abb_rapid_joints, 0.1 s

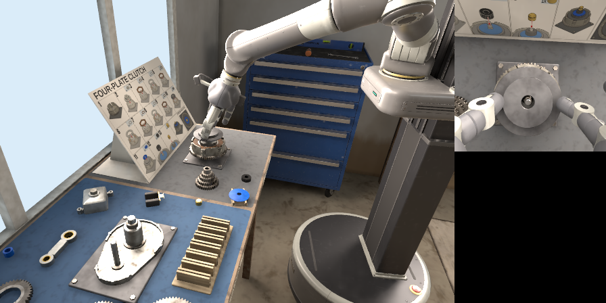R joints -64 66 -67 102 -90 -53 -98, 677 154 109, 33 -8 -94, -17 -99 2, 69, tips 0 -47 176, 30 100 174, 0 45 178, -30 94 176. Torso joints 820. Camera 548 1079 570, 6 -86 -51, -99 -10 4
MoveAbsJ [-64.5,66.2,-66.9,101.9,-90.1,-52.6,-98.2], vmax, fine, tool0;
g_MoveTo 68.5;
Set_thumb [0.0,-46.7,175.8];
Set_index [30.3,100.1,174.0];
Set_middle [0.0,45.2,178.3];
Set_ring [-30.3,94.2,176.2];
Set_torso [819.5];

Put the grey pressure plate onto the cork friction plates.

MoveAbsJ [-64.1,67.2,-66.0,101.8,-88.7,-51.8,-99.7], vmax, fine, tool0;
g_MoveTo 53.6;
Set_thumb [0.0,-35.2,174.0];
Set_index [30.3,95.6,175.7];
Set_middle [0.0,24.2,174.0];
Set_ring [-30.3,94.2,176.8];
